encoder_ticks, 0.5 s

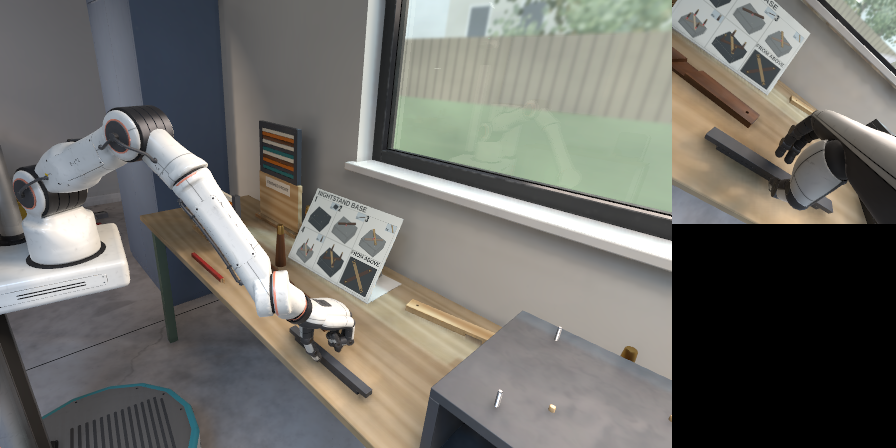R joints 55 56 82 57 48 -131, 572 -468 808, 13 1 -99, 98 13 13, 37, tips 21 37 177, 34 96 178, 9 95 178, -14 57 94, -30 55 84. Torso joints 581. Base. Camera 153 -1095 1461, 52 76 -38, 84 -55 5
2678,2691,2983,2696,2597,561,37,21,37,177,34,96,178,9,95,178,-14,57,94,-30,55,84,581,0,0,2048

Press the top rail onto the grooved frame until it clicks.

2671,2723,2962,2699,2573,570,37,21,38,177,34,95,178,9,95,178,-14,57,93,-30,56,83,581,0,0,2048
